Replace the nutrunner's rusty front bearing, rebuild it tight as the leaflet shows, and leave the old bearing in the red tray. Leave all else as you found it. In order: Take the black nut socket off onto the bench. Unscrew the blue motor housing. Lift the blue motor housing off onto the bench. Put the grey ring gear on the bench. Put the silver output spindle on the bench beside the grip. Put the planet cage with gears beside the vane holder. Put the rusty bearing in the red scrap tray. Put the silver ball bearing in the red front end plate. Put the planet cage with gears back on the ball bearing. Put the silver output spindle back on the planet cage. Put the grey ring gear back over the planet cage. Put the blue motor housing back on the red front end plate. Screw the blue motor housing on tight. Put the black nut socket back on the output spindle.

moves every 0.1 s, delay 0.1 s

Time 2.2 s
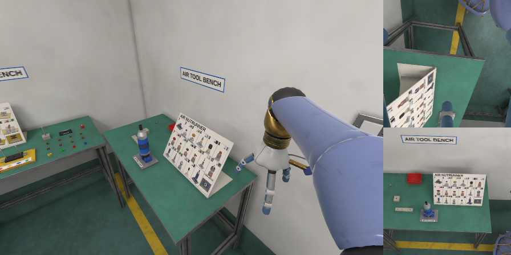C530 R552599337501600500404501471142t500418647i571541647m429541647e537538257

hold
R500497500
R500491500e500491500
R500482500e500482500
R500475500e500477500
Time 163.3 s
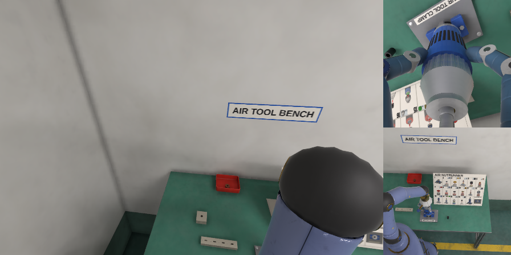C530 R581657327500600499458501591051t500466646i530516646m471516646e538540284

R500499500500557500500
R500498501500557500500
R499499500500558500500
R499499500500558500500
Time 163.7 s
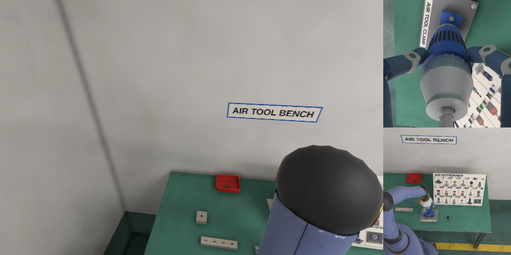C530 R581657327500600499539501592051t500466646i530516646m471516646e538540285

R499499501500558500500
R500499501500558500500
R500499502500557500500
R500499502500557500500
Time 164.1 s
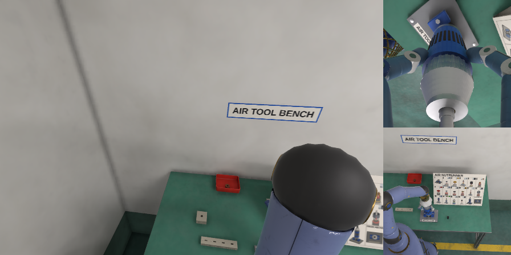C530 R581657328499600500597501523051t500467646i529517646m471516646e537540286

R500499502501557500500t500523491i470483484m532484483
R500499501501558500500
R500499501500558500500
R500499502500558500500
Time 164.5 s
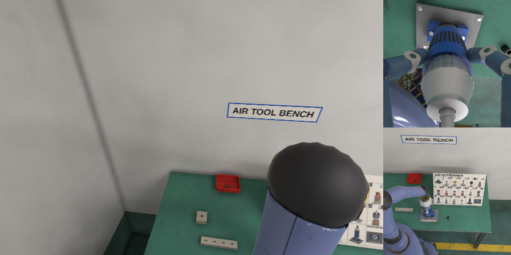C530 R581657328499600501588501453051t500467646i529517646m470516646e536540287

R500499501500558500500
R500500501500557500500
R500500501500558500500
R500499500500554499500e498500500
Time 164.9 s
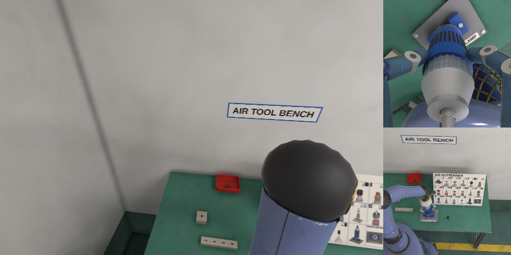C530 R581657328500600500514501401051t500467645i530517646m471517646e535540289

R500500500500535499500
R500500500500514500500
hold
hold
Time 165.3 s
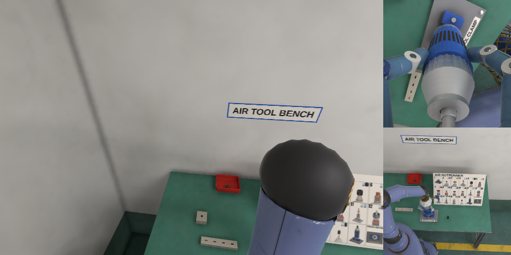C530 R581657327500600500473500404051t500467645i530517646m471517646e534540289

R500499500500499500500t500517494i475487489m524487489
R500499500500498500500t500506499i491495498m509495498
R500499500500496500500t500499500i501500500m500501500
R500498500500491500500t500499500i501500500m499501500
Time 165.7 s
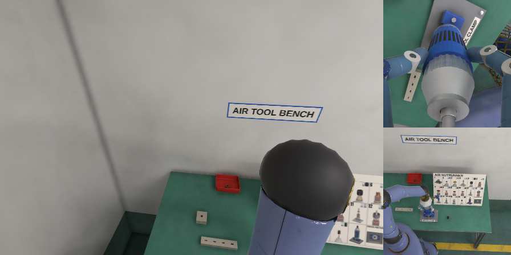C530 R581657327500600500475500403053t500466646i530517646m470517647e534540289

R500499500500473500500t500499500i501500500m499501500
R500499500500454500500t500498500i501500500m499501500
R500500499500445500500t500495500i504502500m496503500
R500500500500443500500t500494500i505503500m495503500
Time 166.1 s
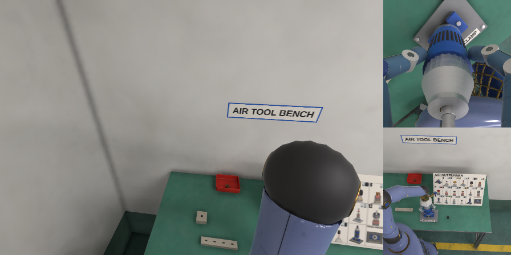C530 R581657328500600500521500402057t500464646i533518646m468518647e535540288

R500501500500442500500i504503500
R501500501500442500500i502501500
R501500500500443501500
R501500500500442501500
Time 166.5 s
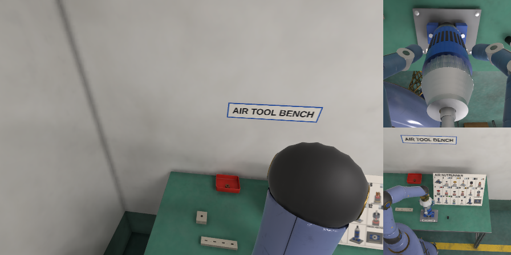C530 R582657328500600500586500449067t500458646i537521646m464521647e536540287

R500500500500442500500
R500499501500443500500
R500500501500443500500
R500500501500443500500
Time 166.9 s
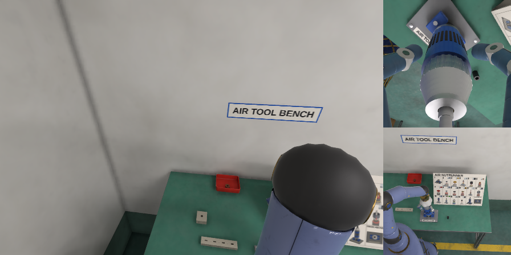C530 R581657328499600500596501530068t500458646i537520646m464521647e537540286

R499500500500442500500
R500500499500443500500
R501500499500443500500
R500500500500442500500
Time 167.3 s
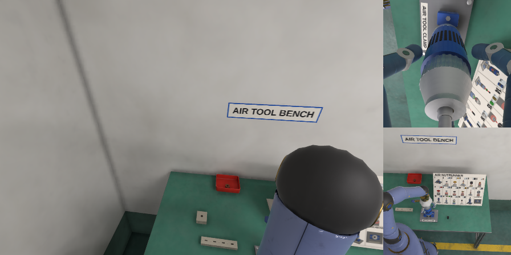C530 R581657328500600500543500590068t500458646i537520646m464521647e538540285

R500499500499442500500
R500499500499442500500
R500500500500443500500
R499500500500443500500
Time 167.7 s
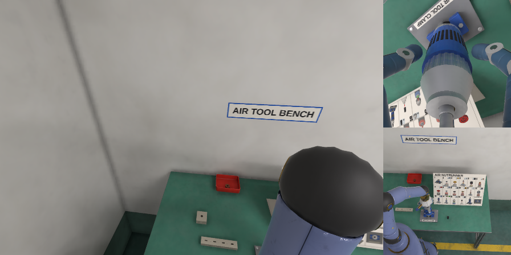C530 R581657327500600499462501592068t500458646i537520646m464521647e539540284

R499500500500442500500
R500500500500442500500
R500500500500443500500
R500499500500446500500
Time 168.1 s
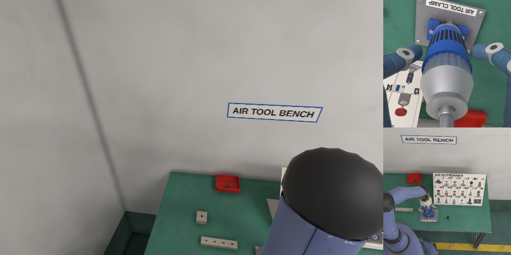C530 R581657327501600500406501534068t500458646i537520646m464521647e539540284

R500499500500465500500
R500500500500487500500
hold
hold
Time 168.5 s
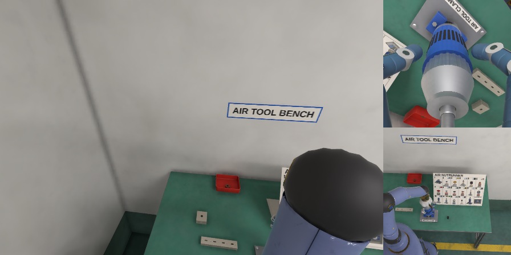C530 R581657327501600500400501493068t500458646i537520646m464521647e540540283

Rt500502501i497499500m503498500
R500499500500502500500t500508501i493496500m507496500
R500500500500504500500t500511500i490495500m511494500
R500500500500509500500t500511500i490495500m510494500
R500500500500525500500t500507498i491495498m508495498
